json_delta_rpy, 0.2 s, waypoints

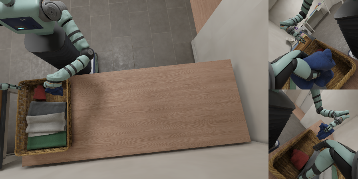R 463 -169 201, 0 4 -100, 1 100 4, 81, tips 12 -9 103, 18 86 105, 3 88 105. L 476 123 212, 0 0 -100, 3 100 0, 13, tips 13 -26 104, 18 -51 105, 4 -53 105. Base. Camera 742 667 1186, -20 0 -98, 8 100 -1

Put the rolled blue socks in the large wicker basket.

{"right": {"position": {"x": 0.1, "y": 0.0, "z": -0.1}, "thumb": {"thumb_x": 0.2, "thumb_y": 0.0, "thumb_z": 0.0}, "index": {"index_x": 0.0, "index_y": 1.4, "index_z": -0.5}, "middle": {"middle_x": 0.0, "middle_y": 0.2, "middle_z": 0.0}}, "left": {"position": {"x": -0.5, "y": -20.3, "z": -19.5}, "rotation": {"roll": 0.0, "pitch": 0.0, "yaw": 0.6}, "grip": 0.01, "thumb": {"thumb_x": 0.3, "thumb_y": -10.8, "thumb_z": -3.1}, "index": {"index_x": -0.9, "index_y": 7.1, "index_z": -2.3}, "middle": {"middle_x": 0.1, "middle_y": 4.0, "middle_z": -1.8}}, "base": {"forward": 0.0, "left": -0.2, "turn_left": 0.0}}
